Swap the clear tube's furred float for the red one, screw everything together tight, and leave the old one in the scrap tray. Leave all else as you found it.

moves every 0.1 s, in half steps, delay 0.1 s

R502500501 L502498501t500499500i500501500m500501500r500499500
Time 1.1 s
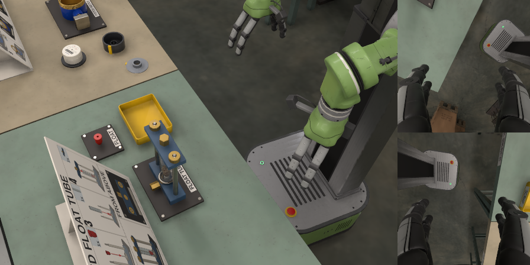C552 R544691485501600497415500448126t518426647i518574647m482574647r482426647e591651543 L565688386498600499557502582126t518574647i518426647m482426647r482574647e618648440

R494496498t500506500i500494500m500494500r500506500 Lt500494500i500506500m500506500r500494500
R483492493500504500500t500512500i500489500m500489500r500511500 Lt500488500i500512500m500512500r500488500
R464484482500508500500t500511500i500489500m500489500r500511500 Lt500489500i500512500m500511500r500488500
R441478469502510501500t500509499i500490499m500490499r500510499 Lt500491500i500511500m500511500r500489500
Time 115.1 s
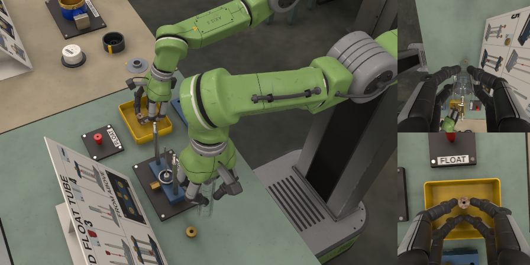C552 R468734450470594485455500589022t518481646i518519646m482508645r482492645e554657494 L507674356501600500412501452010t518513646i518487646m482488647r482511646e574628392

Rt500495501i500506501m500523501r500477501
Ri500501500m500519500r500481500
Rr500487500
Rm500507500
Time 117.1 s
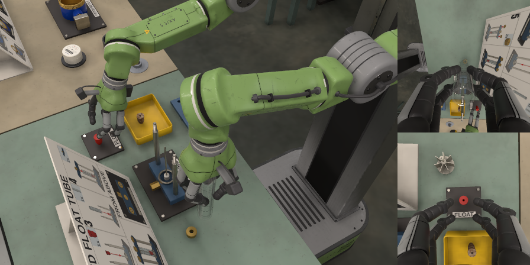C552 R441723431470594484452500588035t518475647i518525646m482525647r482475647e526645478 L507674356501600500412501452010t518513646i518487646m482488647r482511646e574628392

hold
R502510501t500502500i500498500m500498500r500502500
R503520500t500506498i500493498m500493498r500507498
R503532500t500502499i500499500m500499500r500501500
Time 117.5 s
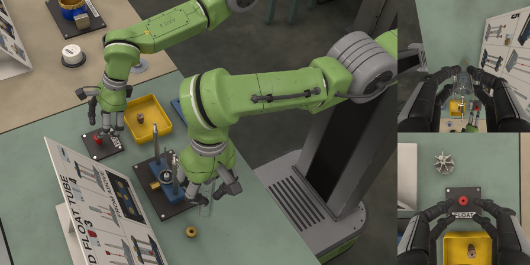C552 R441724431470594484452500588033t518476647i518525646m482524646r482476646e526645478 L507674356501600500412501452010t518513646i518487646m482488647r482511646e574628392

R500536500t500499500
R502536501i500502501m500502501r500498501
R503528502
R503514502
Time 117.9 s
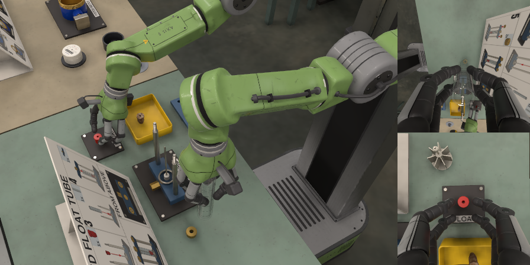C552 R441732431470594484452500588031t518477646i518523646m482523646r482477646e524647476 L507674356501600500412501452010t518513646i518487646m482488647r482511646e574628392

hold
hold
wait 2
Rt500505500i500496500m500495500r500505500
R502498501
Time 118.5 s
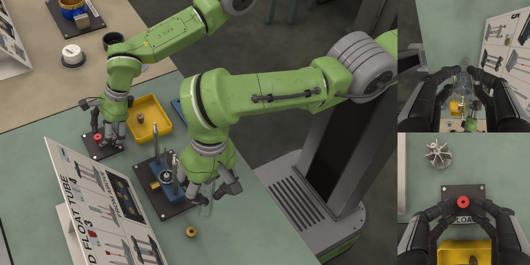C552 R441733431470594484452500588031t518477647i518523646m482523646r482477646e524647476 L507674356501600500412501452010t518513646i518487646m482488647r482511646e574628392

Rt500505500i500496500
Rt500505500i500496500m500495500r500505500
Rt500505500i500496500m500495500r500504500
Rt500505500i500496500r500505500
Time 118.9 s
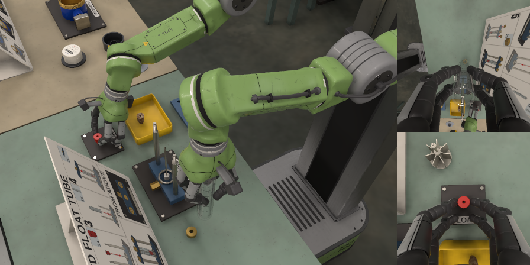C552 R441733431470594484452500588019t518483647i518519646m482517646r482482646e524647476 L507674356501600500412501452010t518513646i518487646m482488647r482511646e574628392

Rt501500500i500501500m500495500r500505500
R502498501t500499500m500495500r500505500
Rm500495500r500505500
Rm500495500r500505500
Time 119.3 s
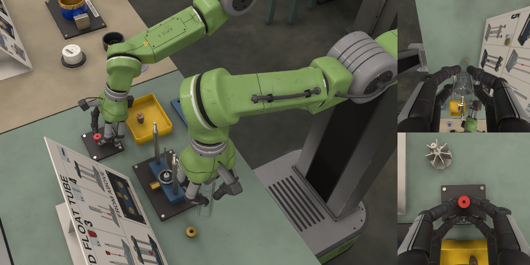C552 R441733431470594484452500588020t519483647i518519647m482512647r482488646e524647476 L507674356501600500412501452010t518513646i518487646m482488647r482511646e574628392

Rm500495500r500505500
Rm500495500r500505500
Rt500502500i500499500m500499500r500501500
Rt500506498i500493498m500495497r500505497
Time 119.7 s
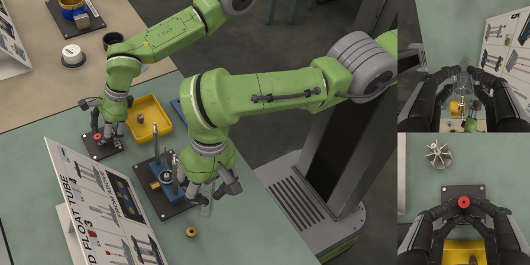C552 R441733431470594484452500588020t518483647i518519647m482507647r482493647e524647476 L507674356501600500412501452010t518513646i518487646m482488647r482511646e574628392

Rt500507498i500491498m500493497r500507497
Rt500505498i500495498m500496498r500504498
R502490501i500496499
R502478501
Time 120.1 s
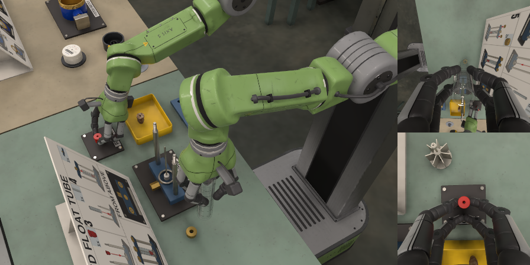C552 R441733431470594484452500588016t518485647i518517646m482506646r482494646e524647476 L507674356501600500412501452010t518513646i518487646m482488647r482511646e574628392

R502460501m500496498r500504498
R504442501
R507426500i500494498m500495498r500505498
R508420499t500504499i500493498m500494498r500506498
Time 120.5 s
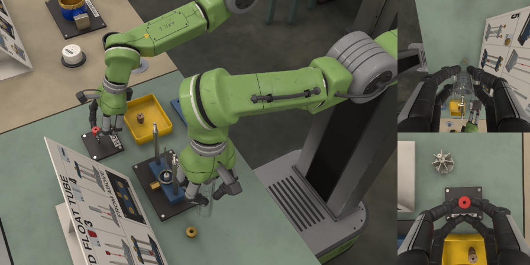C552 R441724430470594483452500588016t518486646i518518646m482506646r482494646e526646477 L507674356501600500412501452010t518513646i518487646m482488647r482511646e574628392

R512418496t500505498i500492497
R517418493t500506498i500492497m500493497r500507497
R525420488i500492497
R530420485500502500500 Li499505498m499504498
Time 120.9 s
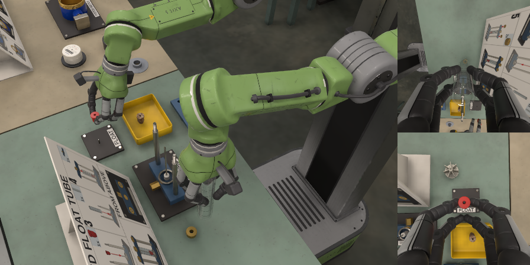C552 R444708429470594483452500588015t518486646i518517646m482506646r482494646e529643479 L507674356501600500412501452010t518513646i518487646m482488647r482511646e574628392

R538422480
R549424476
R559432471500500500500
R568440465500502500500e536482494
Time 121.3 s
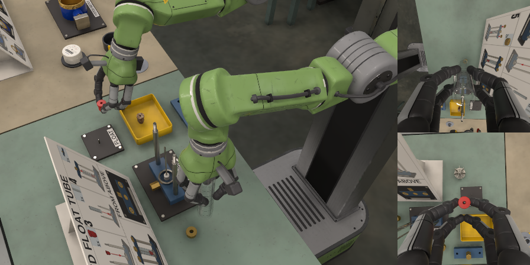C552 R452692425469594483452500588015t518486646i518517646m482506646r482494646e535640479 L507674356501600500412501452010t518513646i518487646m482488646r482511646e574628392

R577450459500502500500
R584458456499502502500
R591472454499502502500
R595478452499504502500
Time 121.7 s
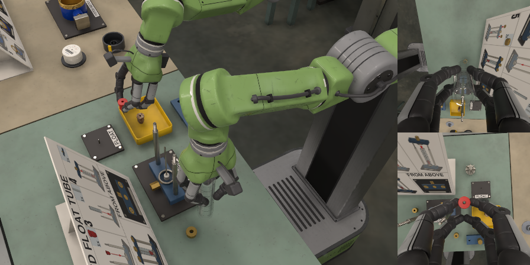C552 R467683417467593483454500589015t518486646i518517646m482506646r482494646e544638478 L507675356501600500412501452010t518513646i518487646m482488646r482511646e574627392

R596490450
R599502449500502500500
R586520457500502500500
R563544469
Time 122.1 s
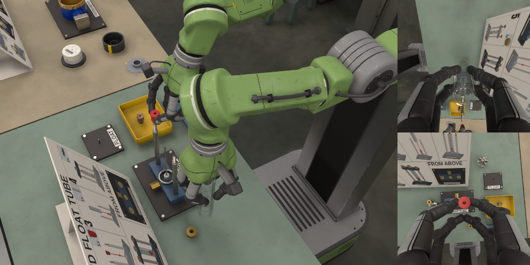C552 R487681406466592483456500590015t518486646i518517646m482506646r482494646e552640477 L507674356501600500412501452010t518513646i518487646m482488646r482511646e574627392

R540554481 Li499504498m499504499
R520544492
R506526499497500500500
R500512503
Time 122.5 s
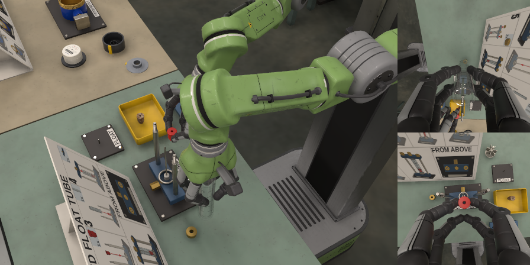C552 R493691402466593484456500590015t518486646i518517646m482506646r482494646e556644477 L507674356501600500412501452010t518513646i518487646m482488646r482511646e574627392

hold
hold
hold
R493498495
R485498490
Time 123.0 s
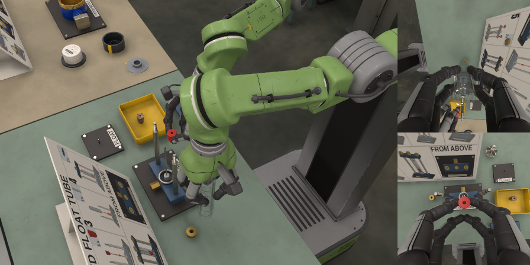C552 R493692402466592483456500590015t518486646i518517646m482506646r482494646e557645478 L507674356501600500412501452010t518513646i518487646m482488646r482511646e574627392

R482502487
R484508491
R492514497
R499516502
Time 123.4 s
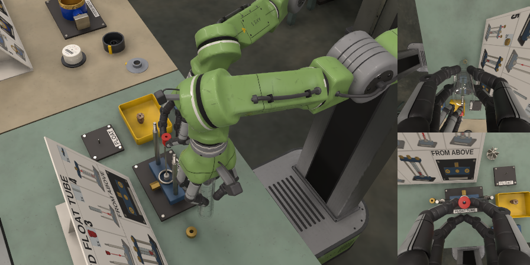C552 R490693400466592483456500590015t518486646i518517646m482506646r482494646e554644475 L507674356501600500412501452010t518513646i518487646m482488646r482511646e574627392

R503518502
R503524502
R500534500
R499544502
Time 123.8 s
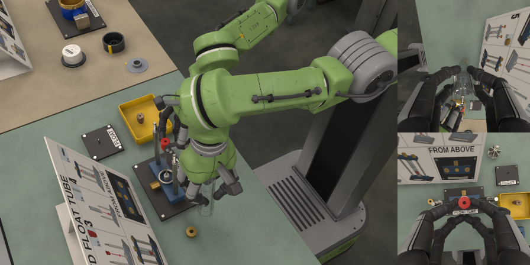C552 R490696400466592483456500590015t518486646i518517646m482506646r482494646e554646475 L507674356501600500412501452010t518513646i518487646m482488646r482511646e574627392

R499552502
R500558503
R502560501
R502560501
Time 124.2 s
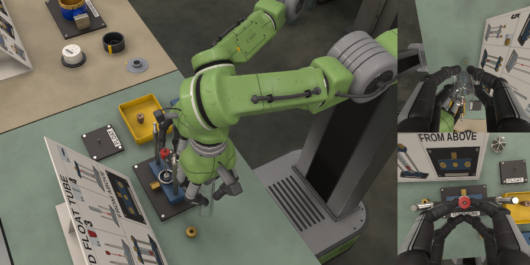C552 R489708399466592483456500590015t518487646i518517646m482506646r482494646e554649475 L507674356501600500412501452010t518513646i518487646m482488646r482511646e574627392

R502560501
R502556501
R500544500
R502528501
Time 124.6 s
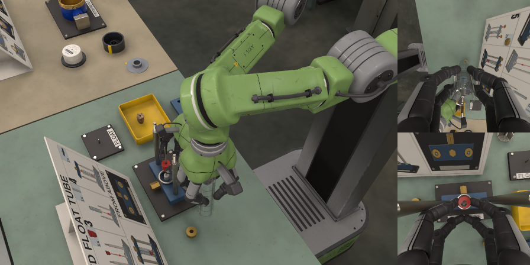C552 R489720400466592483456500590015t518486646i518517646m482506646r482494646e554653474 L507674356501600500412501452010t518513646i518487646m482488646r482511646e574627392

R500512503
hold
hold
R502498501
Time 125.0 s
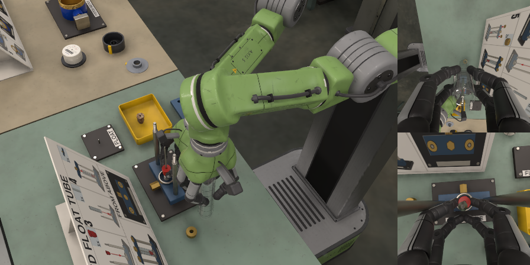C552 R489724400466592483456500590015t518486646i518517646m482506646r482494646e554654474 L507674356501600500412501452010t518513646i518487646m482488646r482511646e574627392

Rt500504499i500494498m500495498r500505498
Rt500501499i500498499m500498499r500502499
Rt500499500i500501500m500501500r500499500
Rt500499500i500501500m500501500r500499500
Rt500498500i500502500m500502500r500498500
Rt500497500i500502500m500502500r500498500
Rt500494500i500506500m500507500r500493500
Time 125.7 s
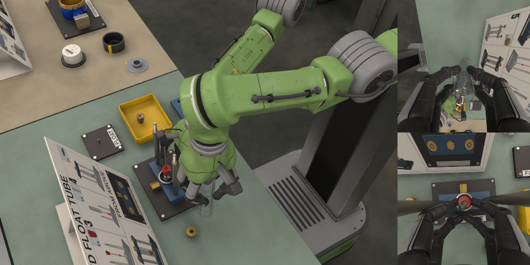C552 R489724400466592483456500590019t518485647i518519646m482508646r482492646e554654474 L507674356501600500412501452010t518513646i518487646m482488646r482511646e574627392

Rt500491500i500506500m500513500r500488500
Rt500490500i500504500r500489500 Li499504499m499504499
hold
Rt500493501i500502501 L500498503
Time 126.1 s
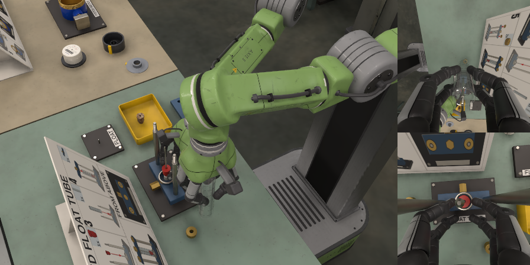C552 R489724400466592482456501590029t518478646i518523646m482519646r482481646e554654474 L507674356501600500412501452010t518513646i518487646m482488647r482511646e574627392

R506490502t500498501i500500501 L497496508i499504499m499504499
R515480506t500501500i500498500m500496500r500503500 L492492519i499504499m499504499
R533468516t500505498i500494498m500493498r500506498 L484484533i499505498m499504498
R544458528501502498500t500506498i500494498 L478476548i499505498m499504498
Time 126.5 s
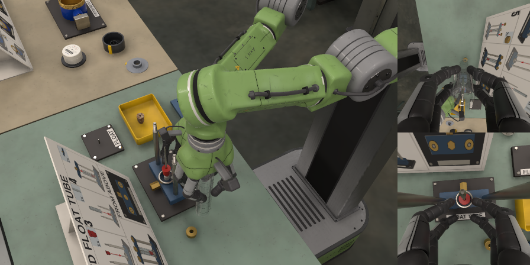C552 R491722400465592482456501590029t518477646i518522646m482519646r482481646e555654475 L506674358501600500412501452010t518513646i518487646m482488647r482511646e573627392

R542460537500508497500t500501501i500501501m500504501r500497501e526490533 L473470559i499505498m499504498
R532470545496520492500m500506502 L468468568i499504499m499504499
R517488563493542483500t500498501 L462466571i499504499m499504499
R501500579489562473500i500501500 L461466573i499504499m499504499
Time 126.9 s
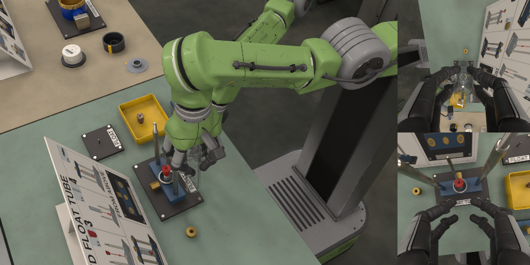C552 R499715408467593484465504593026t518479647i518521647m482520646r482480646e560653483 L500668370501600500412501452010t518513646i518487646m482488647r482511646e570624397

R493510590489576470500r500499500 L460466572i499505498m499504499
R492512599490584469500 L460468575i499505498m499504499
R493510605493590468500 L464476572i499504498m499504498
R494510606495592469500 L468486568i499504498m499504498
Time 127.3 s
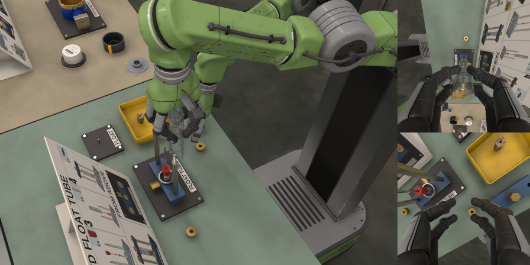C552 R498716424478597489511513598027t518479646i518521646m482521647r482479647e562654490 L492662383501600500412501452010t518513646i518487646m482488647r482511646e564620402

R496510604499592473500 L473508557i499504498m499504498
R496512600503588475500 L478522546i499504499m499504499
R495514584505576479500 L485536531i499504499m499504499
R496518565506558485500 L491540520i499504499m499504499
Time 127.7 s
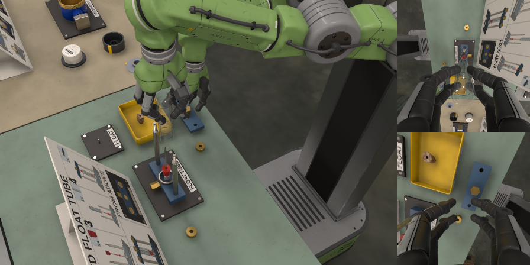C552 R497718445493600496569508572027t518479646i518521646m482521647r482479647e563654495 L486663395502600500412501452010t518513646i518487646m482488646r482511646e559620407

R497520539506536492500 L499538509i499505499m499504499
R500522517503518495500 L502528504i499505498m499504498
R504514505 L503514500i499504498m499504498
Li499504498m499504499
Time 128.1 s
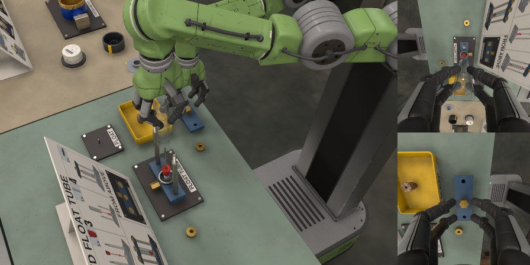C552 R496723454501600499588500548027t518479646i518521646m482521647r482479647e562655496 L484671398501600500412501452010t518513646i518487646m482488646r482511646e559625409

L504498501i499504498m499504499
Li499504499m499504499
Rt500497500i500503500m500503500r500497500 L504500501i499504499m499504499
Rt500491500i500509500m500509500r500491500 L503510500499500502500i499504499m499504499
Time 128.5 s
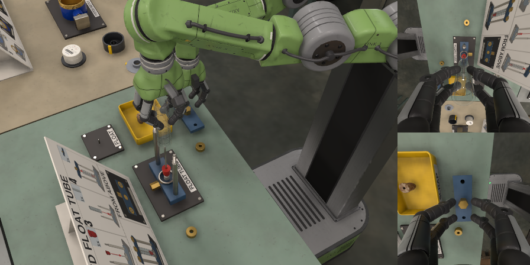C552 R497723455501600499588500548027t518478646i518521646m482521647r482479647e562656496 L484671398501600500412501452010t518513646i518487646m482488647r482511646e559625409

Rt500487500i500513500m500513500r500487500 L504524501i499505498m499504498
L504544501i499505498m499504498
L504558501i499505498m499504498
L503568500i499504499m499504499
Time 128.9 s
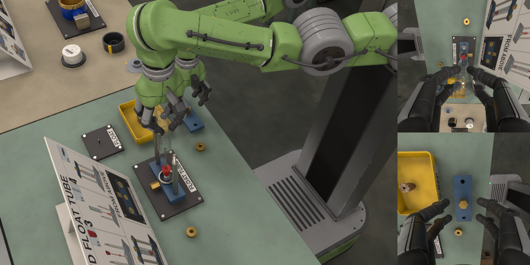C552 R497723455501600499588500548050t518467646i518532647m482532647r482468647e562655496 L484676398500600500412500452010t518513646i518487646m482488646r482511646e560629409

L503568500i499504499m499504499r500496499
L503562500t500496498i498505498m499505498
L504556501i498506497m498506498r500495498
L504544501i498506497m498505498
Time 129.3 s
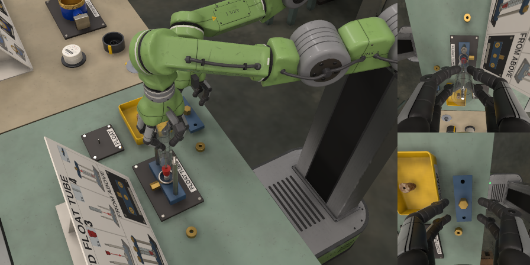C552 R497723455501600499588500548054t518465646i518535646m482535647r482466647e562656496 L484692398501600500412500452009t519512646i518487646m482488646r482511647e560636409

R502500501 L504534501499500502500i498506498m499505498
R502508501 L502526501i498505498m499505498
R502518501 L502526501t500497499i499504499m499503499r500497499
R501526498 L503526500i499504499m499503499
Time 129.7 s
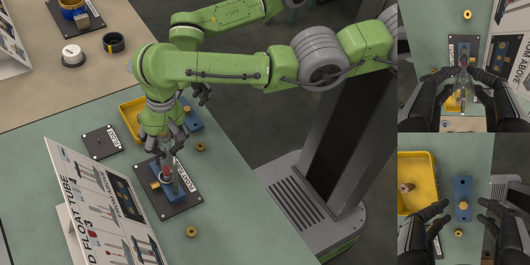C552 R497724455501600499587500548054t518465646i518535646m482535647r482465647e562656496 L484698398500600499412500452009t519512646i518487646m482488646r482511646e561639409

R501530498 L503526500i499504499m499503499
R503532500 L503526500i499504499m499504499r500496499
R502530501 L503524500i499505498m499504499
R502526501 L503522500i499505498m499504499
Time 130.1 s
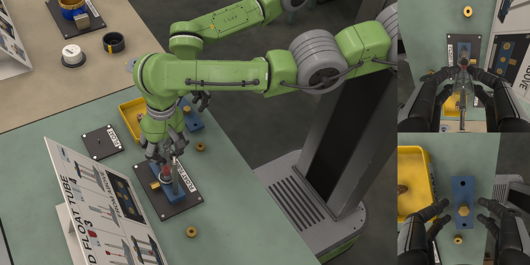C552 R496731455501600500587499548054t518465646i518535646m482535647r482465647e561658496 L484705398500600499412500452010t519512646i518487646m482488647r482511647e561641409

R504522501 L504518501i499505498m499504498
R503512500 L503510500i499504499m499504499
Li499504499m499504499
Li499504499m499503499
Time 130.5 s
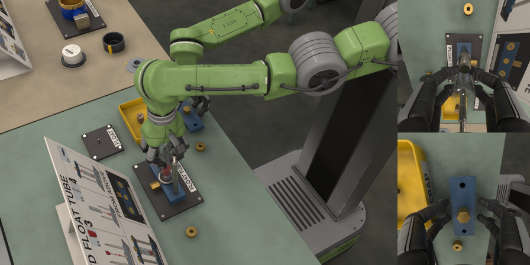C552 R496735455501600499587500548054t518465646i518535646m482535647r482465647e561659496 L484708398500600499412500452010t519512646i518487646m482488647r482511647e561643409

Li499505498m499504498
Li499505498m499504498
Li499505498m499504498
Li499504499m499503499
R503498500502498501500 Li499504499m499503499
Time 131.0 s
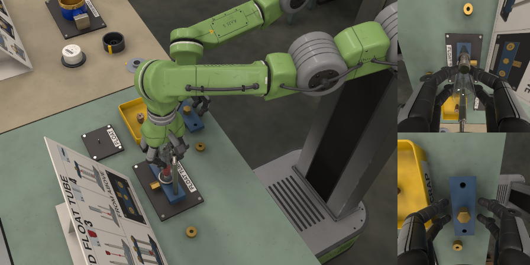C552 R497735455501600499588500548054t518465646i518535646m482535647r482465647e561659496 L484708398500600499412500452009t519512646i518487646m482488646r482511647e561643409

Li499504499m499503499
R503498500500500500500 Li499505498m499504499
L506498499i499505498m499504499
Li499504498m499504499
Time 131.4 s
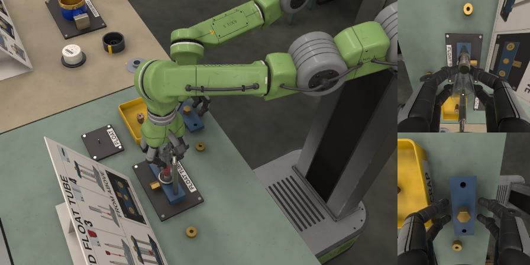C552 R497735454500600500587500549054t518465646i518535646m482535647r482465647e561659496 L484708398500600499412500452010t519512646i518487646m482488647r482511647e561643409

Rt500505500i500495500m500495500r500505500 L503500500t500499499i499502499m499502499r500498499
Lt500499500i500500501m500499500r500499500
Rt500505500i500495500m500495500r500505500 Lt500501500i500499500r500501500
Rt500505500i500495500m500495500r500505500 Lt500502500i500498500m500498500r500502500
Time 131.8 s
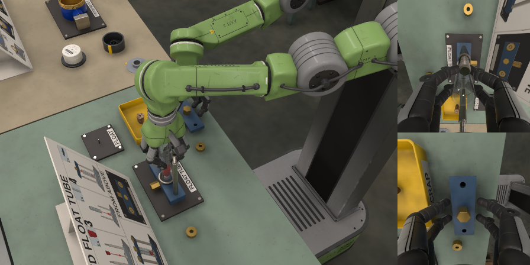C552 R497735454501600500587500549047t518469646i518532647m482532647r482468647e561659496 L485709398500600499412500452011t519513646i518486646m482488647r482512647e561643409

Rt500505500i500495500m500494500r500505500 Lt500503500i500498500m500498500r500503500
Rt501500500i500495500m500498500r500501500 Lt500503500i500497500m500497500r500503500
Rt500505499i500492498m500491498r500508498 Lt500508500i500491500m500490500r500510500
Rt500512497i500483495m500482495r500517495 Lt500512500i500487500m500487500r500514500
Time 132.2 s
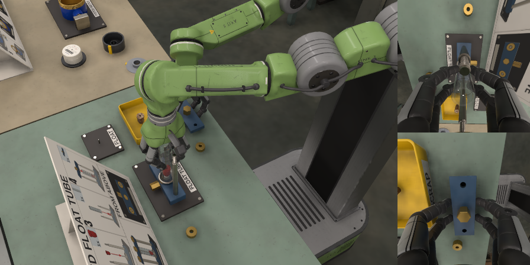C552 R497735454501600500587500549041t518471647i518529647m482529647r482471647e561659496 L485709398500600499412500452016t519516646i518484647m482485647r482514647e561643409

Rt500518495i500477492m500475492r500525492 Li500490500
Rr500524492
hold
Ri500477492
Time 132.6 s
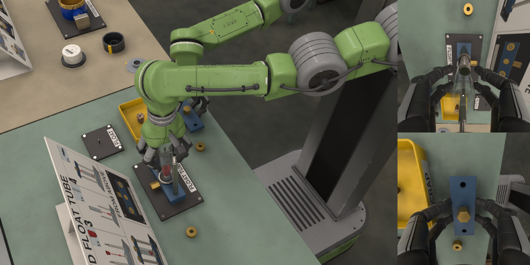C552 R497735454501600500587500549039t518473647i518527646m482527647r482473646e561659496 L485709398500600499412500452038t519527646i518473647m482474647r482526647e561643409

R502492501 L504490501
R502482501 L503478500
R501462498 L503458500
R502444497e498478499 L503434500
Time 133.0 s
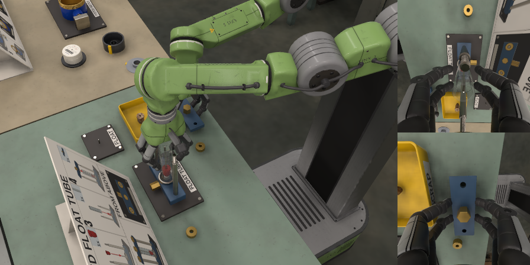C552 R497733455501600500587500549038t519473647i518527646m482527647r482473646e561659496 L485706398500600499412500452039t519528646i518472647m482472647r482528647e562643409

R501430491 L504418501
R501424488 L503412500
R499424480 L506414495501490498500
R497424473 L509416484501474498500e494454491
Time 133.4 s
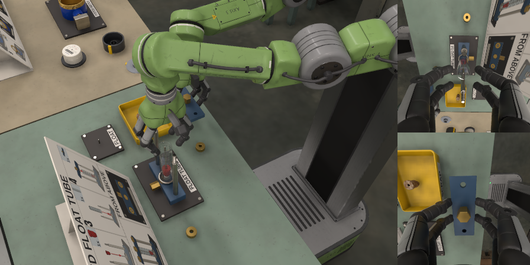C552 R496721453500600500587500549038t519473647i518527646m482527647r482473646e561654496 L485692398500600499413499452040t519528646i518472647m482472647r482528647e561638409

R494424464 L517430468500450500500
R493424458 L528452449500424500500
R492428448 L535478439501406498500
R491432440 L534496434501400498500
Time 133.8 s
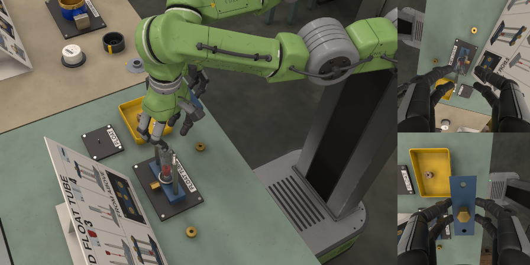C552 R495704445500600500587500549038t519473647i518527646m482527647r482473646e557649492 L488678390499600499440499420040t519528646i518472647m482472647r482528647e563632406

R488436430 L536510435501398498500
R486440422 L536520435500398500500
R487446418 L535536436500400500500
R485450414 L535556436500402500500
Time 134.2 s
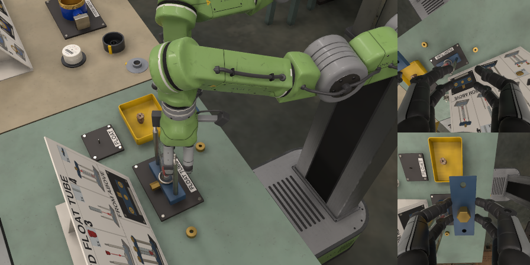C552 R492692431501600500587500549038t519473647i518527646m482527647r482473646e550642483 L495680377500600500507500400040t519528646i518472647m482472647r482528647e566637400

R484450411 L533574442500410500500
R484452411 L528592453500426500500
R486456415 L519604469500448500500
R486462419 L511610484500470500500
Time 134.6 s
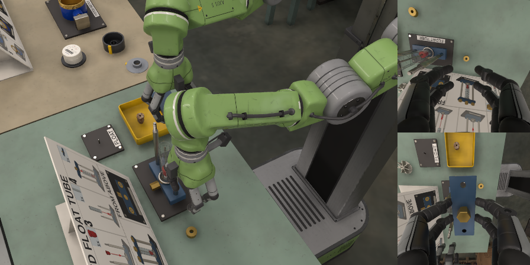C552 R488683412501600501587499549038t519473647i518527646m482527647r482473646e541634469 L500697366500600501561500421040t519528646i518472647m482472647r482528647e570647396

R486474432 L507608493499486502500
R489494449 L504602501499494502500
R495512469 L502582504
R499522487 L499556504
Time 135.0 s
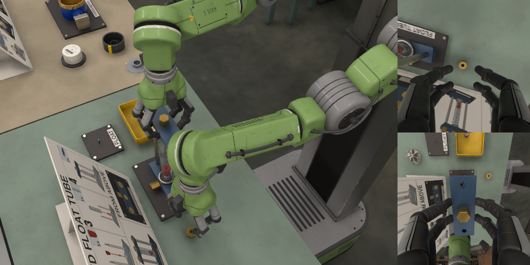C552 R485680399501600501587499549038t519473647i518527646m482527647r482473646e535628458 L502719363501600501570500428040t519528646i518472647m482472647r482528647e572654395

R501520498 L501530506
hold
L502500504
hold
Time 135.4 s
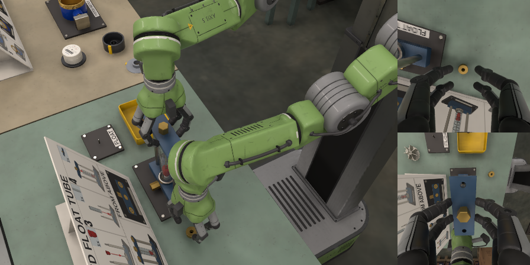C552 R485683397501600500587499549038t519473647i518527646m482527647r482473646e534629457 L501725364500600501569500428040t519528646i518472647m482472647r482528647e572655395

hold
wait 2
L500496503
hold
R502496504
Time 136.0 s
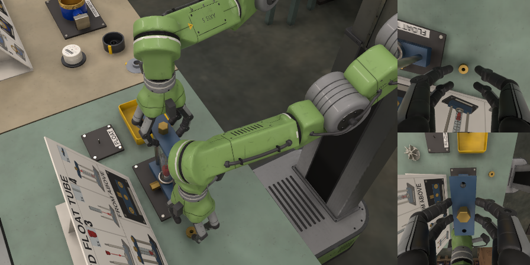C552 R485683397501600500587500549038t519473647i518527646m482527647r482473646e534629457 L501725364500600500569500428040t519528646i518472647m482472647r482528647e572655395

hold
hold
R502506504 Lt500495501i500505500m500506500r500494500
R502514504498500499500 L503500502t500490501i500511500m500511500r500489500
R502520504 L503506502t500498500i500505499m500505499r500494499
